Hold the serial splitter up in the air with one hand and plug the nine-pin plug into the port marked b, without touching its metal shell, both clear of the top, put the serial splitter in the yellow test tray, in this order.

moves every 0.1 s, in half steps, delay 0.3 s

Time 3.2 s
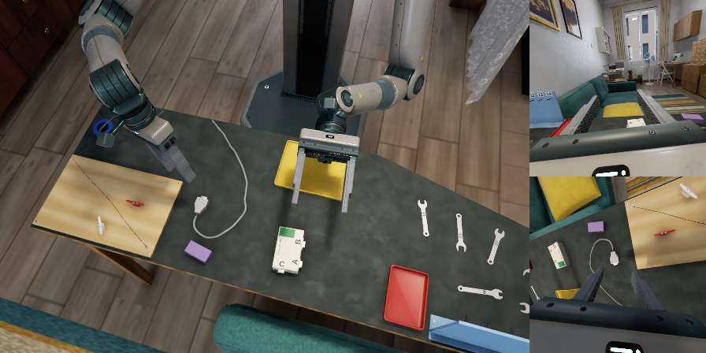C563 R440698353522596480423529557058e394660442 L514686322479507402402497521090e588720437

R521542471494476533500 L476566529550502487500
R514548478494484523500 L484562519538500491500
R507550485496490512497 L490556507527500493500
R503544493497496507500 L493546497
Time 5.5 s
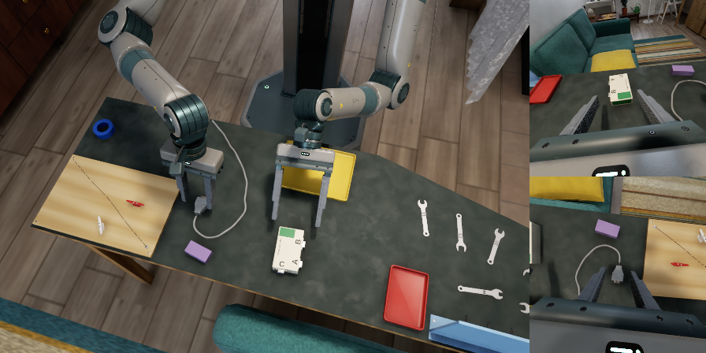C563 R446715343491597475406500533056e408661431 L505712327484558420402500520090e575715426

R497532500 L490534490e491504509
R499530498 L492532489
R500522500 L496526491
R500514500 L500516493
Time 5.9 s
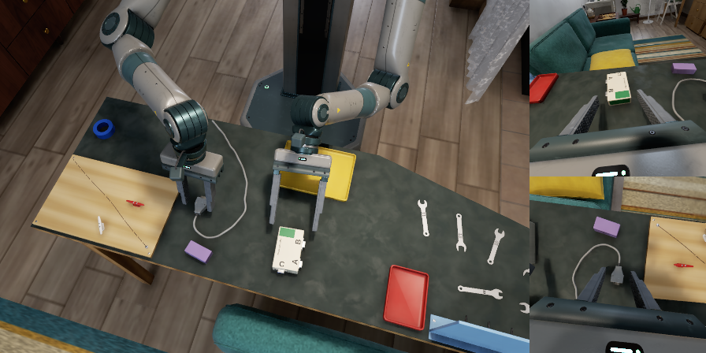C563 R446719342492597476405500532056e408662431 L503716325483557420402500520090e574715427

R500506500
R501502502 L502502499
hold
R501498502
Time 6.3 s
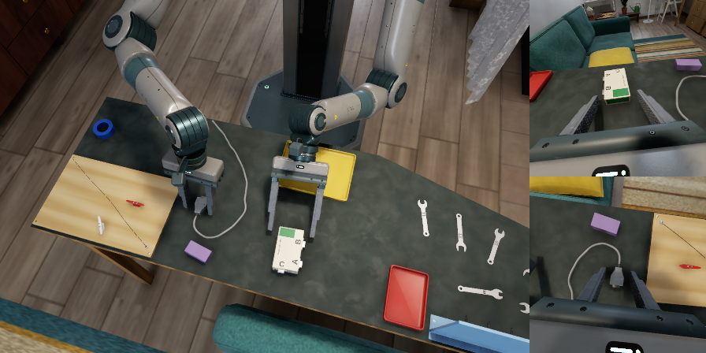C563 R446723342492597476405500532056e409664432 L502721323483557420402500520090e573715428

hold
R501498502500500500460 L501496502501500502460
R501496502500500500460 L501496502501500502460
R501496502500500500460 L501496502500500500460
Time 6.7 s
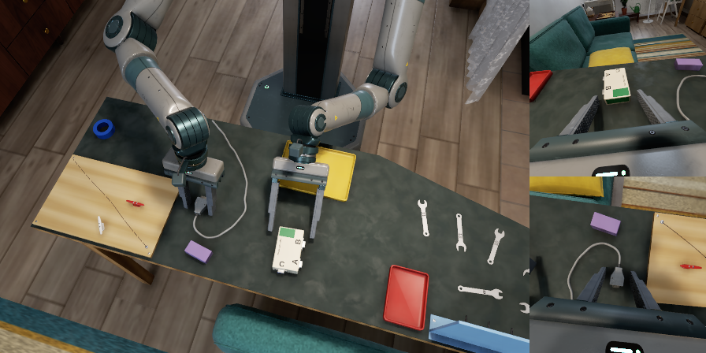C563 R446724342492597476405500532056e409665432 L502721323483557420402500520090e574715428

L501498502500500500490
R501498502 L501498502500500500490
L501498502500500500490
hold
hold
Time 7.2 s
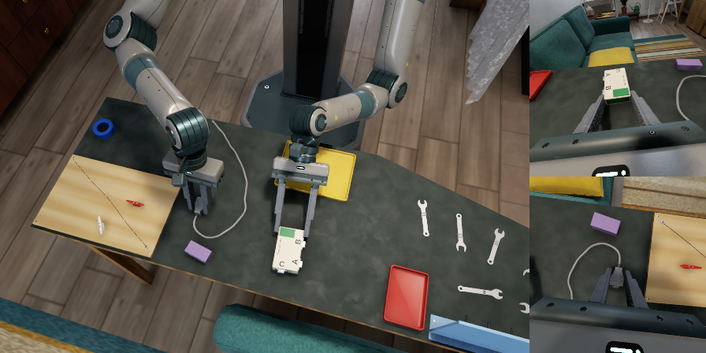C563 R446724342492597476405500532030e409665432 L502721323483557420402500520059e574715428

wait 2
R501492502 L502490506
R500484500 L502480510
R499470498 L503462518
R500460497 L504448527502504499500
R505452497499498498500e496474488 L500438539505514497500
R511450492499494496500 L494434548509524491500
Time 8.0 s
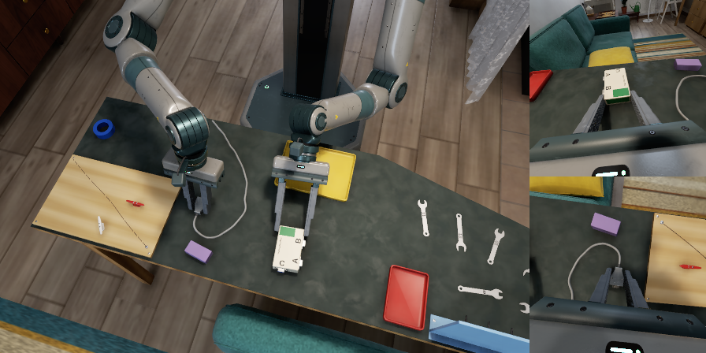C563 R446723342492597476405500532030e409664432 L502720324483558420402500520059e574715428

R522452487500488493500 L485438559514534488500e530468442
R536458482500484490500 L477442568519544485500e548446415
R547468477501480487500 L474450574522550482500e560428397
R553472475500476486500 L475452576525554483500e558414391
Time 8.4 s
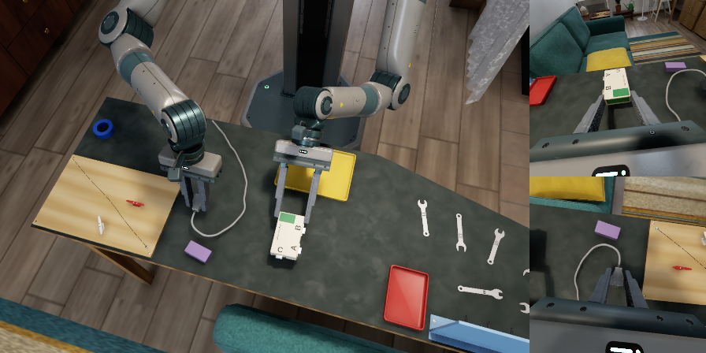C563 R446715341493597476405501531030e408660430 L502711330479560423404501527059e575714425

R558474474500474486500 L475452579526556482500e549404392
R558474474500474486500 L476450580526556482500e538396398
R558474474500474483500 L477452579525554480500e530392406
R560474475500472483500 L479454575525550483500e522394416
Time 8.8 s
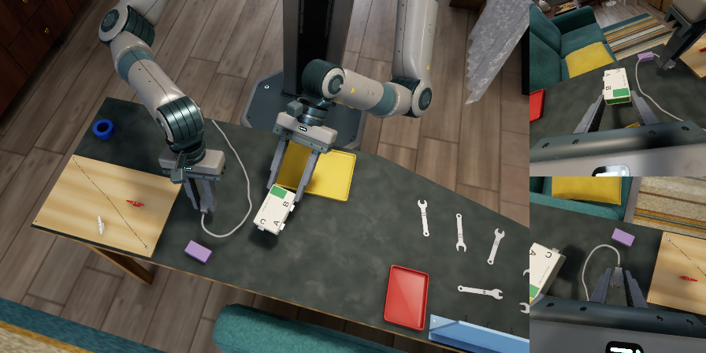C563 R454709337503597476402508519030e411657427 L498701342466571439416505554059e585703409

R566472483499470481500 L483460563520544486500e516406433
R575470492499468481500 L488468550516534489500e512422448
R588466504500466478500 L493478532510522493500e509442464
R598462515501464477500 L495486518507512495500e507462478
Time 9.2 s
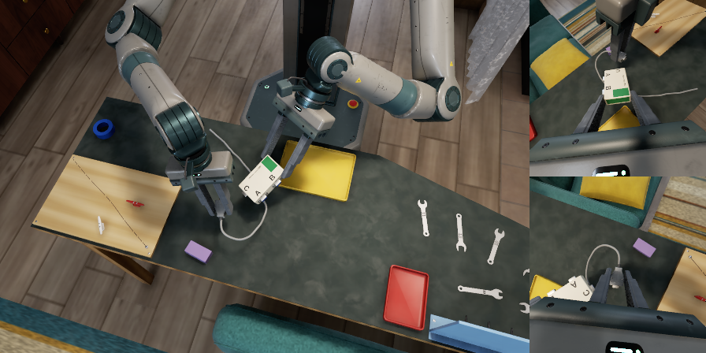C563 R464705332517596479402518503030e417654422 L493693356459584464439504579059e590684392

R605460524501460477500 Le505480489
R604460530500460476500
R588464536501464477500
R566472539502470482500 L500498503
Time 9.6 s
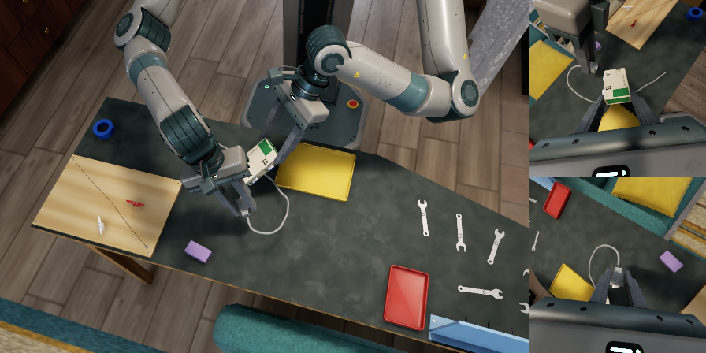C563 R479700331533593484406530482030e423653419 L492689362459588477453501588059e592673384

R538480537501480487500
R517488535501488492500
R502494528
R498496521
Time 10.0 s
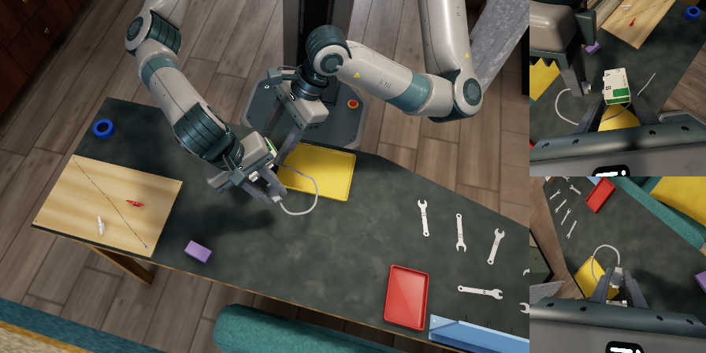C563 R497693338549587495419543461030e429654416 L492689362459588478454500589059e592672384

R496496512
L501496502500500503500
hold
R500498503
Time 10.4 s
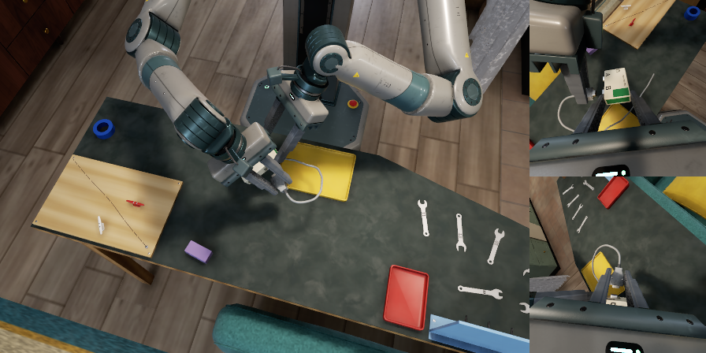C563 R498692342551586497421545458030e427656418 L492689363459588478454500589059e592672384

hold
hold
hold
L498498504
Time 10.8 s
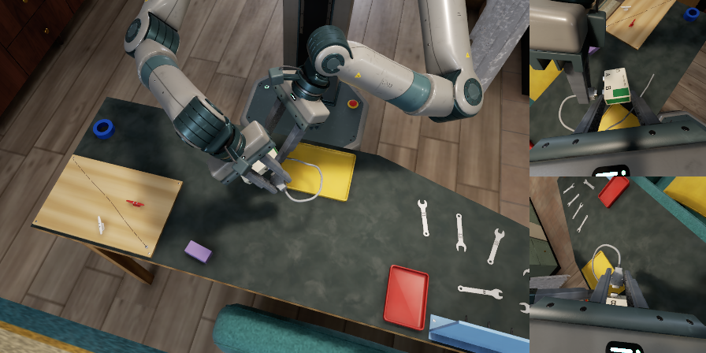C563 R497692342551586497421545458030e427656418 L492689363458588478454500589059e593672384

R500498503
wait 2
R499498506 L500496503
R497498507
R495498511
R495496513500498500500
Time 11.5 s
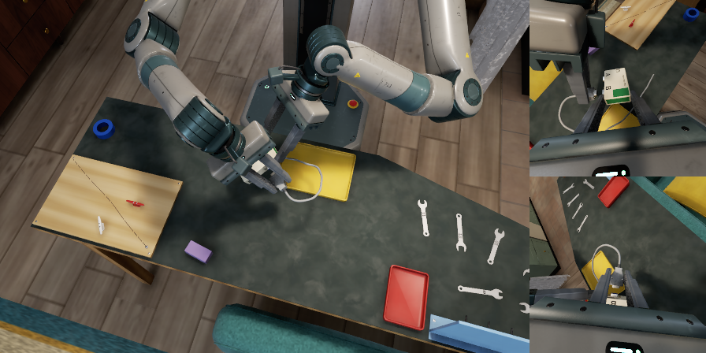C563 R497692342551586497421545458030e426656418 L491689363458588478454500589059e593672384

R493498515 Le501492494
R493498515 Le507484493
R495498513501500502500 L500498500e509478489
R496498512 L502498499499498498500e509478489
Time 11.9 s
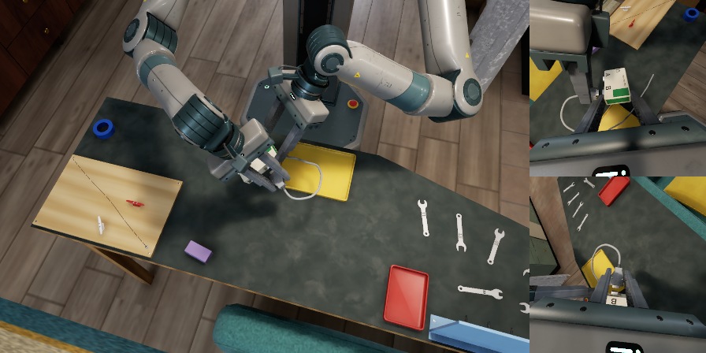C563 R497692344551586497422545458030e425657419 L491689363458588478454500589059e593672384

R495498513 L503498498497498500500e505484494
R494498516503498500500 L503498493496498498500
R491500519 L505498489494496499500
R490500521506496501500 L509498484493494497500
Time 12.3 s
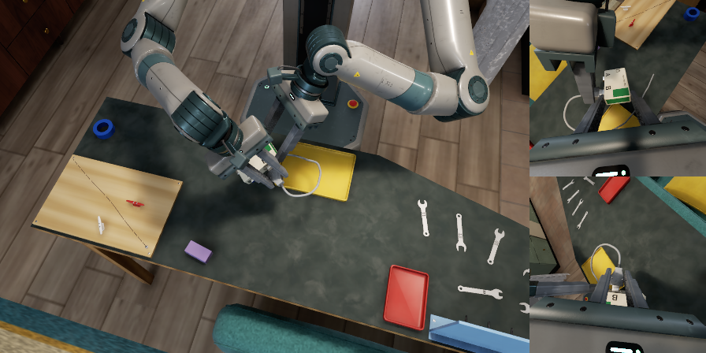C563 R496692345550586498421545458030e424657420 L491689363458588478453500588059e594669382

R490500524507498503500 L509498481
R489500527 L511500478492492496500
R491500526507496503500 L511500478
R491500526 L514500475489490495500
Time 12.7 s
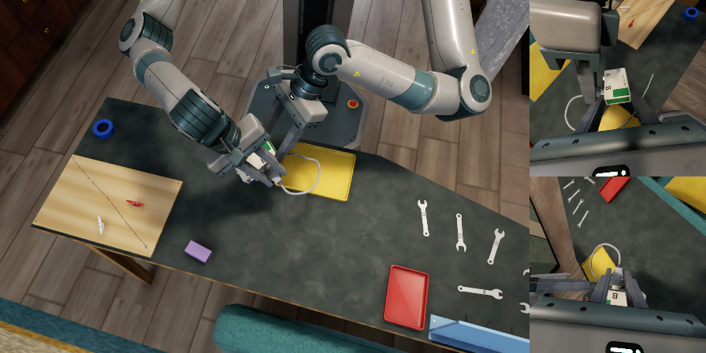C563 R495692347551586498422545457030e422658421 L491689363458588478454500589059e595668382

L513498474490490497500
R494500519 L513498476
R496500515507496503500 L512498479493492497500
R499500508506498501500 L509498484493494497500
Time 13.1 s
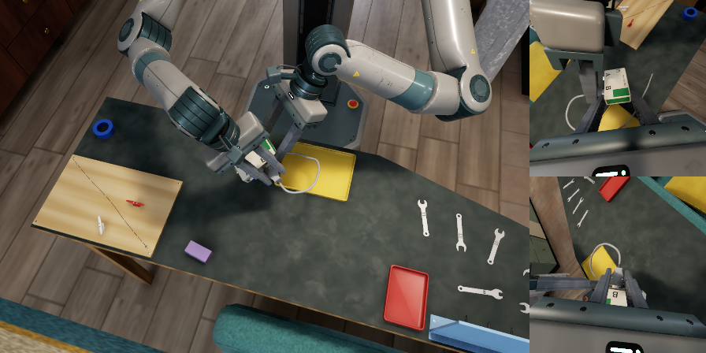C563 R494692348551586497421545457030e421658421 L491689363458588478454500589059e595668382

R501498504503498500500 L506498491496496498500
R503498500502500499500 L502496496497496500500
R502496499500500500500 L501496502498498501500
R503498498 L499496506
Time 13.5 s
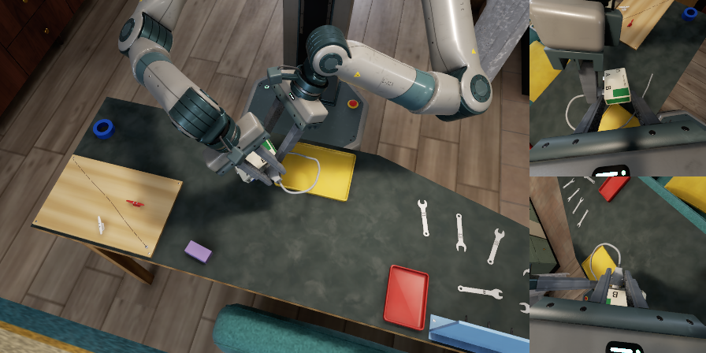C563 R495692347551586497421545458030e422658421 L491689363458588479454500589059e595668382

L499496506501500502500
R502498499
L497496507501502502500
hold
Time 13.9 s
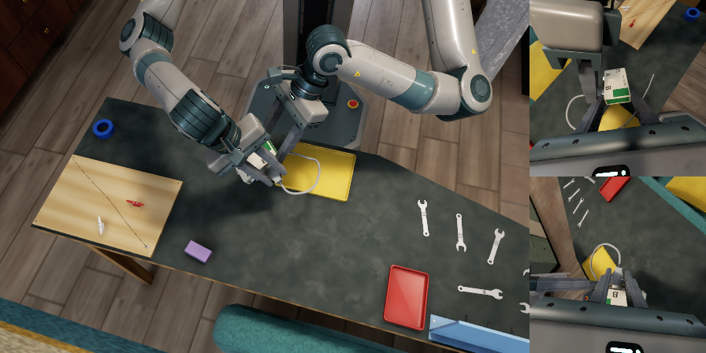C563 R495692347551586498422545457030e423658421 L491689363458588478453500588059e595668382

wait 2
L499496506
R500498500 L499498506500502500500
R501498502497500500512
R500498503 L501498504
R498496504500500500500 L500496503500500500500
R494490502
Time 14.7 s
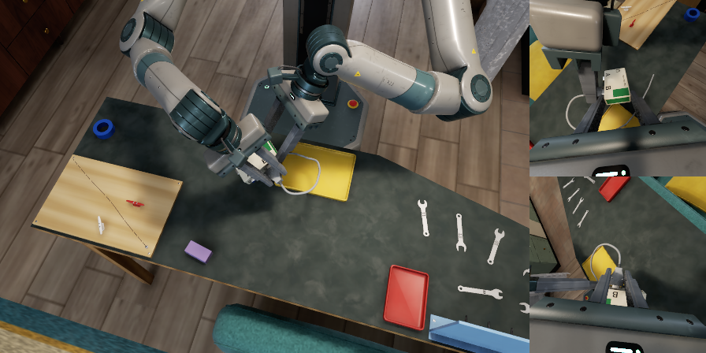C563 R495692347551586498421545458030e423658420 L491689363458588478453500588059e595668382

R490480500
R483466500 L501498502
R476458500 L502500503498498501500
R467454506 L510504508495494503500
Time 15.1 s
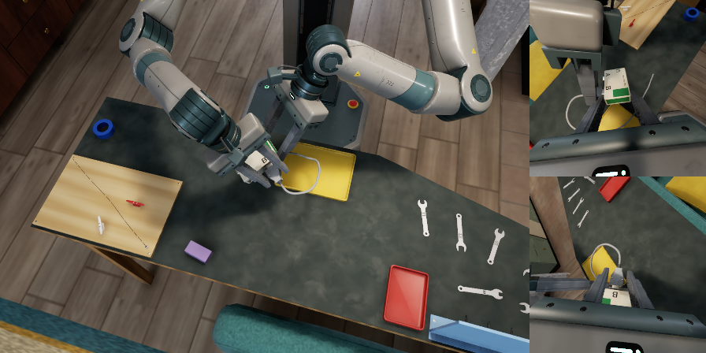C563 R495692347551586498421545458042e422658420 L491689363458588478453500588059e595667382

R460458513500500500504 L520510511492488506500
R454468525 L534520518490480510500
R450478533500500500506 L548528523486472515500
R449484538 L562536530481464518500e567568558
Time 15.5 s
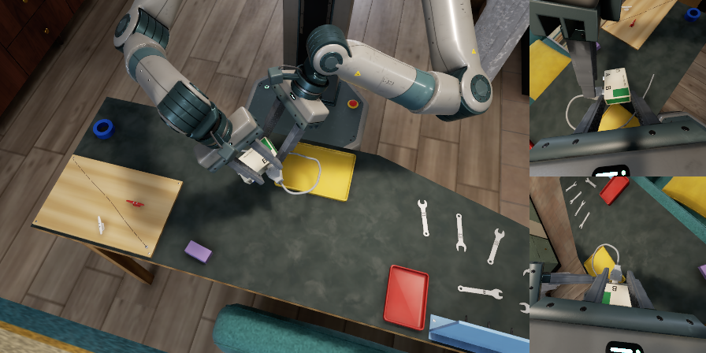C563 R491685346551586498421545458042e420654420 L492689363458588477452501588059e596668382

R448486541500500500503 L570540534479460519500e569576571
R448486541 L576542535478458520500
R447486542 L577542534478456520500
R445488541 L576542535478456520500
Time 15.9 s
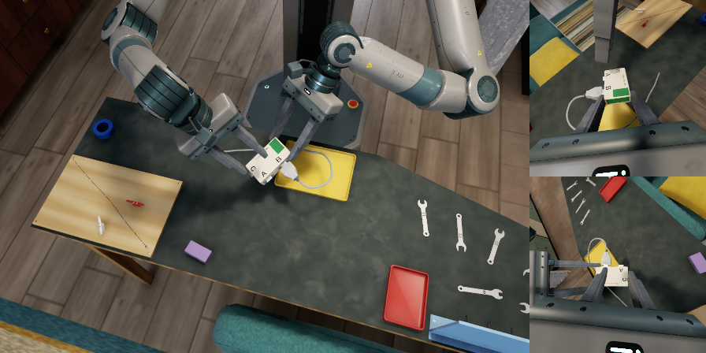C563 R482681351550586498421545458048e413653424 L500694366456582462438503579059e605676389

R445488541500500500505e455498534 L575542533478458520500
R445488541e455494534 L568546531480462517500
R445486541 L557550526483468514500
R447486539 L540554519487478509500
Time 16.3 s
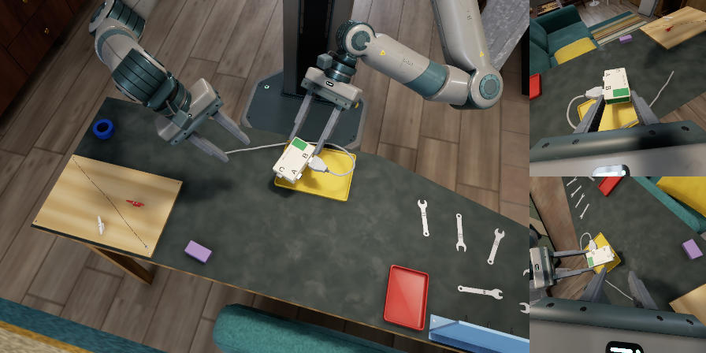C563 R472679358550586497421545458051e404654430 L514702372460569440419503558059e617690405

R447488539502498499504 L525554512492486506500
R452490536 L512548506
R459490531 L505538504
R470492523 L501524502
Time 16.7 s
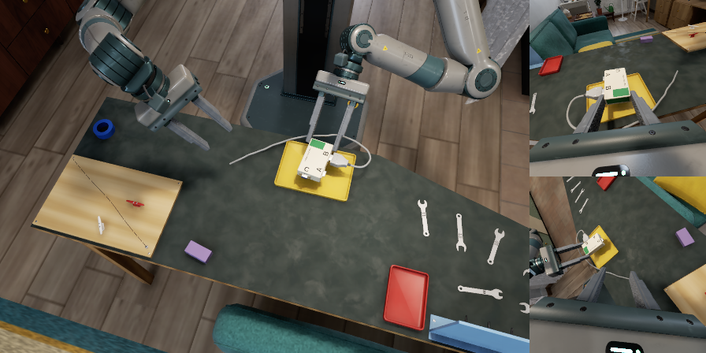C563 R462677365551586497421545458056e395654437 L524712377467559426408500540059e626699421

R479494519 L501512502
R491496511 L501504502
hold
R500498503
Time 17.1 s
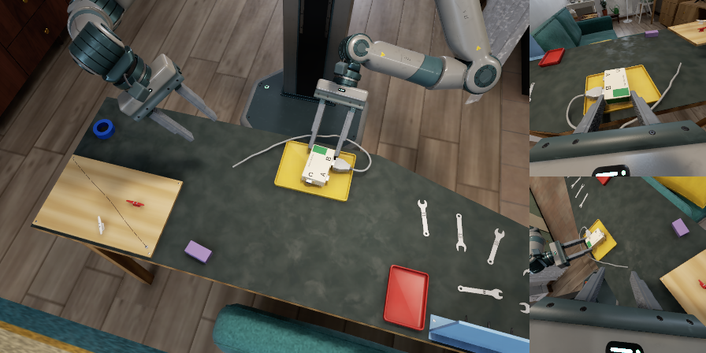C563 R454675371551586497422545457060e390654443 L526719378469557424407500538059e629701426

hold
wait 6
L501498502498500501514
hold
hold
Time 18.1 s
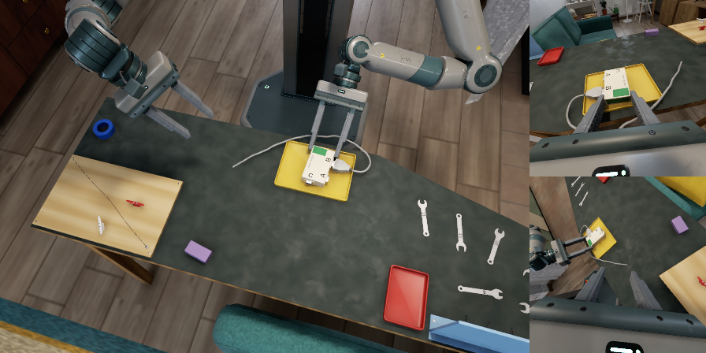C563 R453675372551586498422545457060e389653444 L526720378469557424407500538059e629701427

L501500502
hold
L501496502502500499500
L501492502503500498500
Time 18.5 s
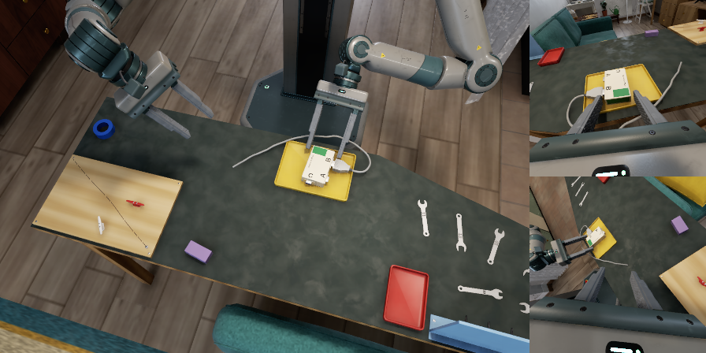C563 R453675372551586498422545457060e389653444 L526720378469557424407500538073e629701427

L500482500509498496500
L502472499515498494500
L507458495521500492500
L515448490525500490504
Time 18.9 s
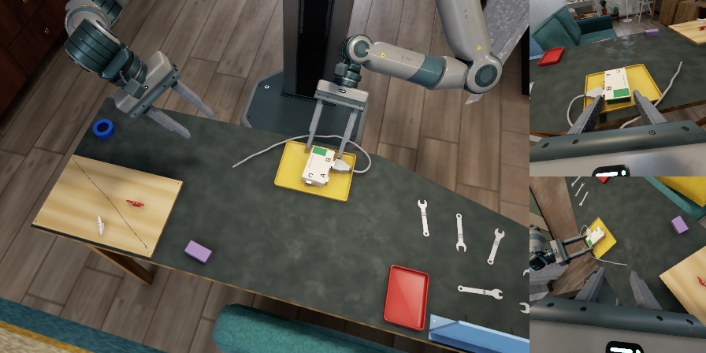C563 R453675372551586498422545457060e389653444 L526720378469558425407500537073e629701426

L530440479525500490500
L543434470522500490504
L556430461520500491500e522436443
L563430454517500493504
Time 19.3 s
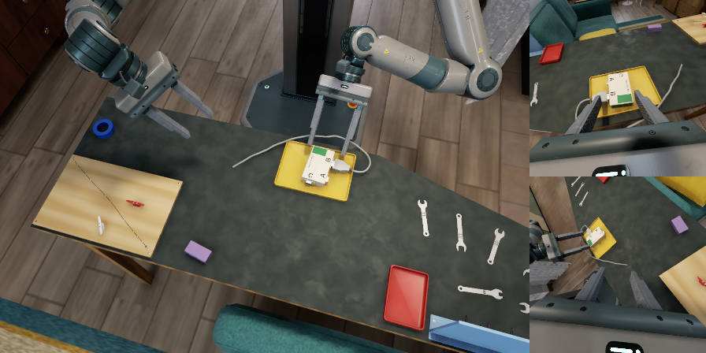C563 R453675372551586498422545457060e389653444 L528712376473569433407500537077e625698418

L561436455515500494500
L556444461511500495500
L541456471509500496500
L528470481
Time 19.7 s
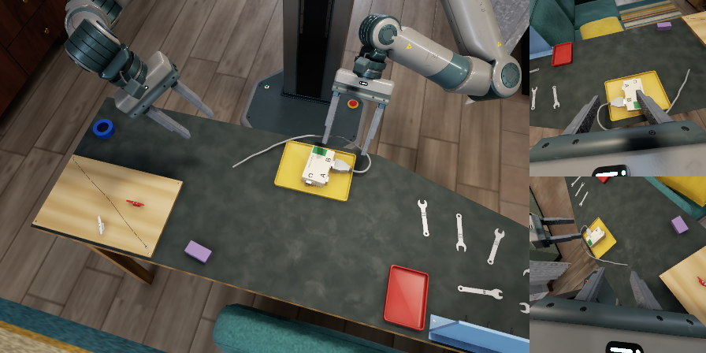C563 R453675372551586498422545457060e389653444 L538700368477578442407500537085e628687408

L515484490
L508492497502500499500
L503496500
hold
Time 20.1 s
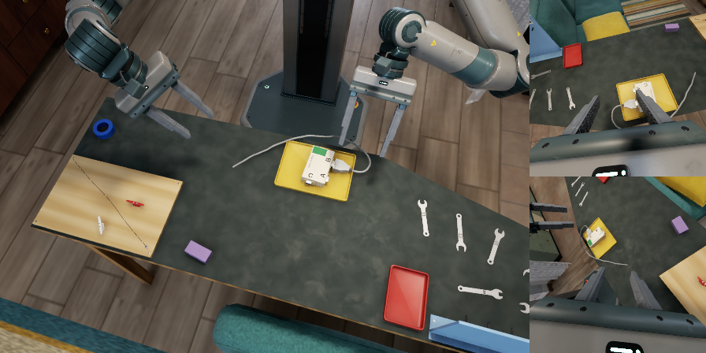C563 R453675372551586498422545457060e389653444 L545693363478581446407500537085e634677404

hold
hold
hold
hold
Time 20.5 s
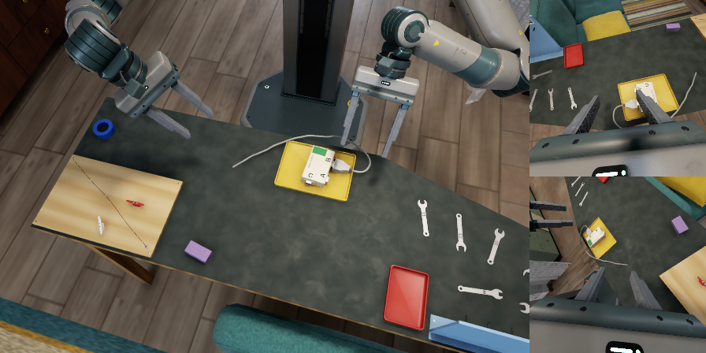C563 R453675372551586498422545457060e389653444 L545693363478582447407500537085e635676403

hold
hold
hold
hold
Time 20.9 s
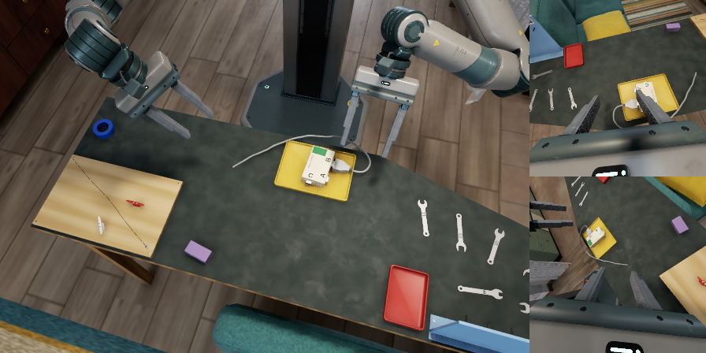C563 R453675372551586498422545457060e389653444 L545693363478582447407500537085e635676403

hold
hold
hold
hold
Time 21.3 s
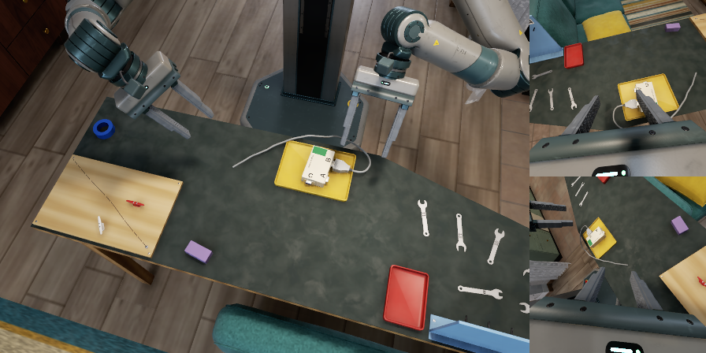C563 R453675372551586498422545457060e389653444 L545693363478582447407500537085e635676403

done
